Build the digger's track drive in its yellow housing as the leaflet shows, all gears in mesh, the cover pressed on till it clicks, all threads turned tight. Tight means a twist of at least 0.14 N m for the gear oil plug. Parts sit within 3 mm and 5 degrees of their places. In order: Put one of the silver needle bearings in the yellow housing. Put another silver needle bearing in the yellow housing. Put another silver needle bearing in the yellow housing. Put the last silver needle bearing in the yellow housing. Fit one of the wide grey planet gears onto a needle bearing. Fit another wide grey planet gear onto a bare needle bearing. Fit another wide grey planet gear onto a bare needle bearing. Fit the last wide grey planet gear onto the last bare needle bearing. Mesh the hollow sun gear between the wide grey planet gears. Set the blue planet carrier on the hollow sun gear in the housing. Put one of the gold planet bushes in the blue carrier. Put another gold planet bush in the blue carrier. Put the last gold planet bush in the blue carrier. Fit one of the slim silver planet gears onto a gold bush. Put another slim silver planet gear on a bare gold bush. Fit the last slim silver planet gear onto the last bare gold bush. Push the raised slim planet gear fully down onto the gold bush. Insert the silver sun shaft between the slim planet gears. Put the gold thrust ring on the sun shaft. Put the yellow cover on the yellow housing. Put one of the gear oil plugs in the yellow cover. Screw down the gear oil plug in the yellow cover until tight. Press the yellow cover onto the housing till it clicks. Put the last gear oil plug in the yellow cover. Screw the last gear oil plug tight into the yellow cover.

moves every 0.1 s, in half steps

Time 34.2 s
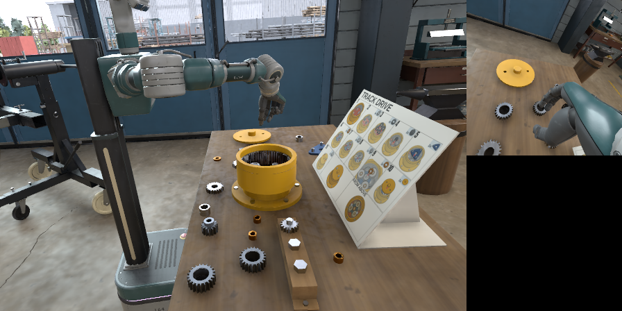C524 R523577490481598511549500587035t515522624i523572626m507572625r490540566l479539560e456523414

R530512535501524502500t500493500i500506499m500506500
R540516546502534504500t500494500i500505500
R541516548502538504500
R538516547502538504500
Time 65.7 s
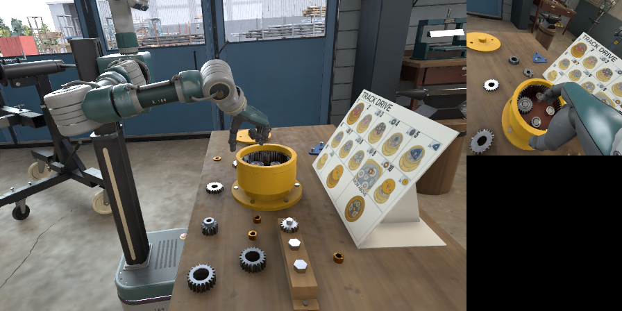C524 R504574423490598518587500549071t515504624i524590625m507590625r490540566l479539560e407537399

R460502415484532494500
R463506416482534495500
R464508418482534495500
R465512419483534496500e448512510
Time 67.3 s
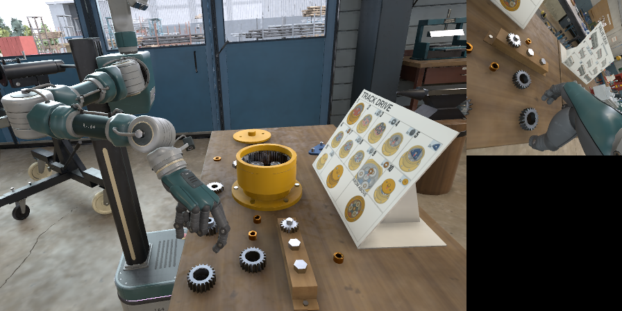C524 R477596354487596475590501457071t515504624i524590625m507590625r490540566l479539560e383538403

R493556479491518504500e524512494
R498532495495510502500e514506496
R501510502e512500497
Re504500498
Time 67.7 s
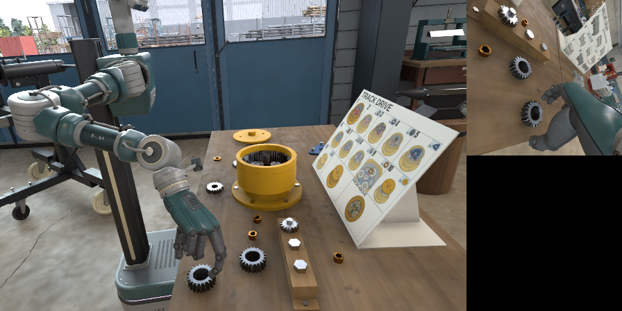C524 R476604351483595472586500450071t515504624i524590625m507590625r490540566l479539560e385539402

hold
hold
hold
hold
hold
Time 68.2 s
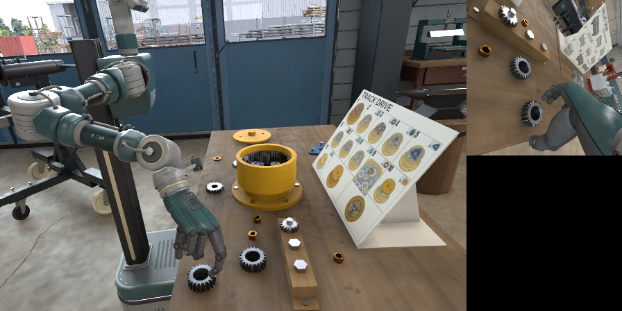C524 R476604351484595472586500450071t515504624i524590625m507590625r490540566l479539560e385539402

hold
R502500504
hold
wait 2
R507508497500506500500t500504500i500499500m500498500
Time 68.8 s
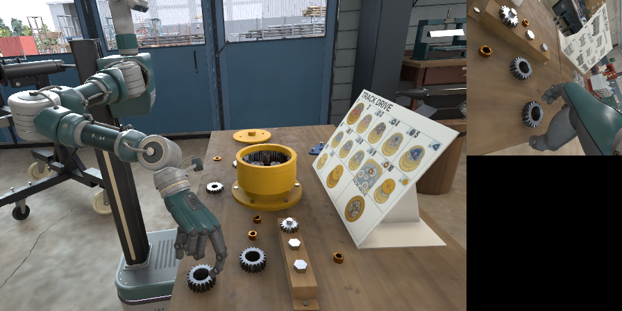C524 R476604351484595472586500449071t515504624i524590625m507590625r490540566l479539560e385539402

R512518493500512500500t501514500i500494500m499494499r500500498l500501498
R512528493500512500500t500505500i500498500m500498500r499500500l501500500
R505532498498508501500t500498500r500500501
R503526501i500502500l500500501
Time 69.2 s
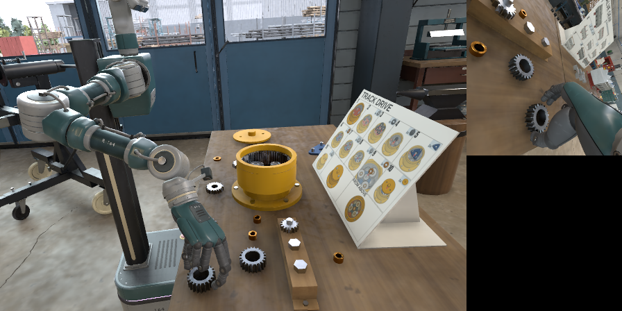C524 R478611350481594473582500443064t515509624i524587625m507588625r490540566l479539559e390539401

R501520502t500495500m500501500
R499512503
hold
hold
Rt500503500i501497500m500497500
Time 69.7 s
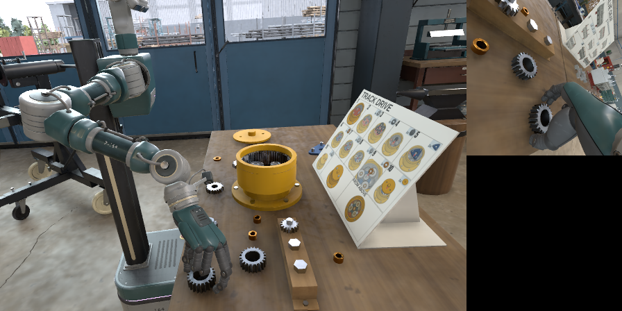C524 R478612350482594473583500444067t515506624i523588625m507588625r490540566l478539560e391539401

Rt500508500i501492500m500492500
Rt500512500i501488500m500488500
Rt500511500i500488500m500488500
Rt500497500i500488500m500490500
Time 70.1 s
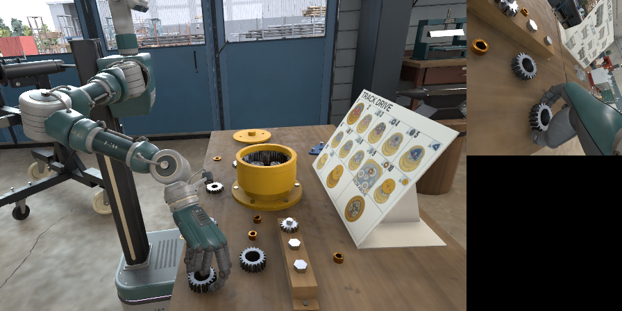C524 R479612350482595473583499444051t515513625i524580625m507579626r490540566l478539560e391539401

Rt500508499i500498500m500495499r500500499
Rt502530493i499489498m499487495r500500497l501500498
Rt505552482i498481496m499480492
R497498503t505553479i498476494m499475490r500500497l501500497
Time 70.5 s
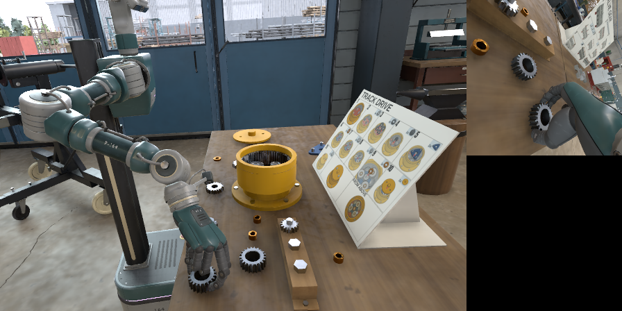C524 R479612350482595473583499444047t516516624i524578625m505578625r490540564l479539558e391539401

R499480507t505552477i498472492m500470488r500500497
R502456514t504550478m500469488l501500497
R514436537502502499500r500500497e490500502
R522428560t504548480i496475494m499471489r500500497l500500498e500502500
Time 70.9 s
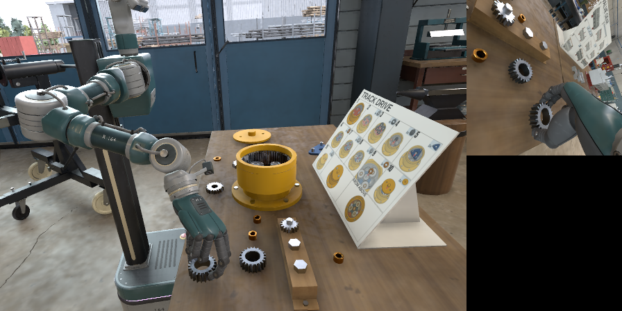C524 R479605353482595474582500443044t516517624i525576625m506577625r491540561l480539555e389539401

R532432578500502500500l500500498e508504499
R534440583t504549479r499501497l500500498
R537448589500504500500t504547481i498477494m501473490l500501498
R537450589t503546482i498478494m501474490
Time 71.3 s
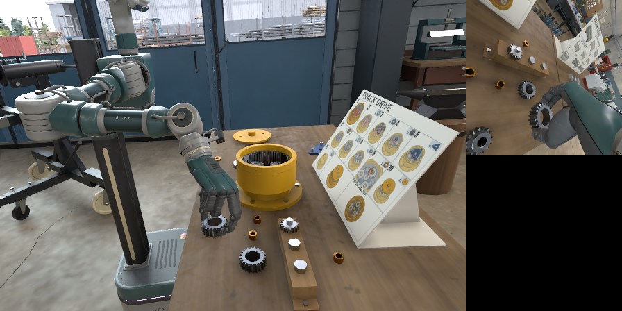C524 R486593369482595474581499441044t516517624i524576625m505577625r490540558l479540553e391538401

R537454591501504502500t503545483i498478495m500475491r500501499l500501499
R538456592t503543484i497479495l500501499
R539460594501502502500i497480495r500501499
R539462594500504500500t503542485m500476492r500501499l500501499
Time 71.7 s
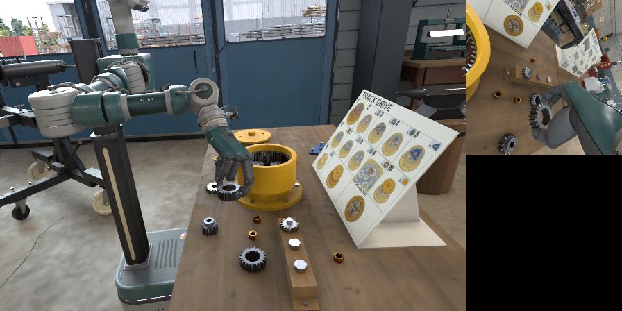C524 R494584388481595475580500440045t515517624i524576625m505577625r490541557l478541551e401537399

R539464594
R537466595500504500500
R537470595
R538476597502502499500
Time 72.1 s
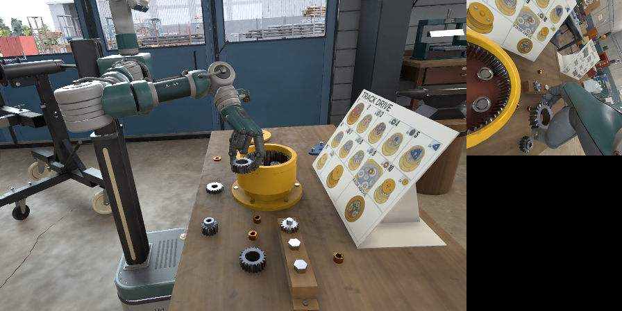C524 R503578408480595475578500437045t515517624i524576625m506577626r490542556l478542551e417534399

R539484594502502499500
R537494589500502500500
R524514564
R512528536500502500500
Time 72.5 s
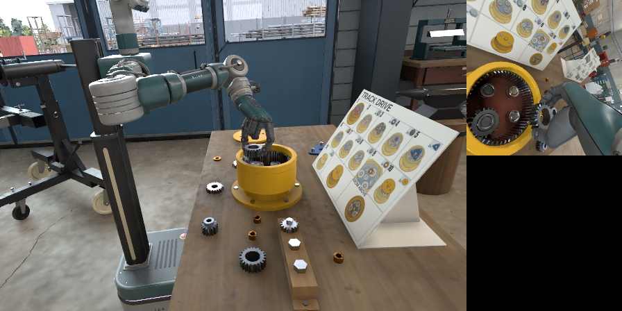C524 R510577425480595476577500437045t515517624i524576625m506577626r490542556l478542551e433533403

R501522513
hold
hold
R499498503
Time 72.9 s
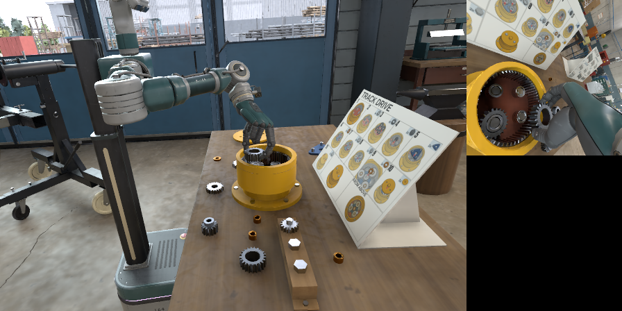C524 R510581427480595476577500436045t515517624i524576625m506577626r490542556l478542551e434533403

hold
R500504504503496501500
R501510506504490500500t502542485r499501500
R500514504504488500500
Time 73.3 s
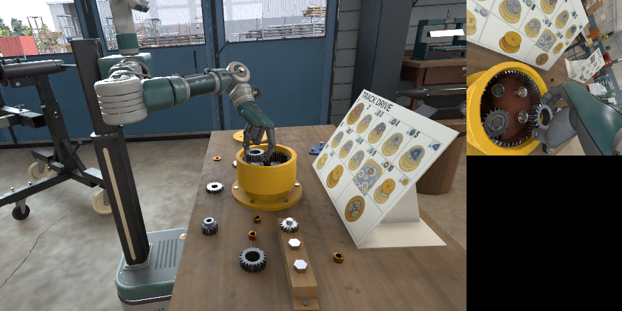C524 R511582427481595477579501438045t515517624i524576625m506577626r490542556l478542551e434533403

R500516504504490498500
R500524504502494499500
R499530503
R499534503
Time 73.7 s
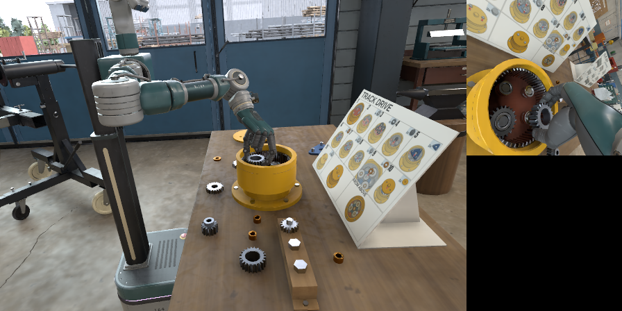C524 R511587428482596478582502442045t514517624i524576625m506577626r489543556l478542551e432534402

R499532503
R496526502
R496516502
R496512502
